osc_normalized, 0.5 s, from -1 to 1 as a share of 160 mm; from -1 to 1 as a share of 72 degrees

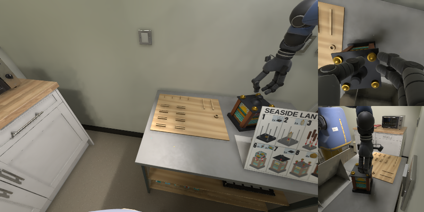R 852 -337 213, 0 0 -100, 28 -96 0, 25, tips 0 -24 176, 15 23 178, -15 23 178. Base. Camera 135 21 611, 70 24 -68, 32 -95 -1

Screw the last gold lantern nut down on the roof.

[0.002, -0.001, -0.142, 0.000, 0.000, 0.000, 0.67, 0.000, 0.000, 0.000, 0.000, 0.000, 0.000, 0.000, 0.000, 0.000, 0.000, 0.000, 0.000]
